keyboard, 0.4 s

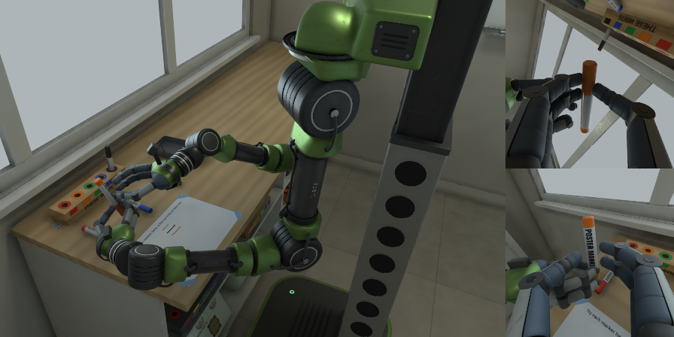R -300 631 796, -93 28 -22, -23 1 97, 23, tips 0 -19 144, 12 21 147, -12 21 147. L -315 683 789, -24 -5 97, -91 35 -21, 8, tips 0 11 142, 12 -15 146, -12 -15 146. Base. Camera 1583, 2 57 82, 100 -4 0

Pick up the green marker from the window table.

R> d10 f28 w92 k2 e9 l22 z7 thumb 0 -1 0 index 0 -1 0 middle 0 -1 0 L> a39 r4 w37 i24 q2 l29 x8 thumb 0 0 1
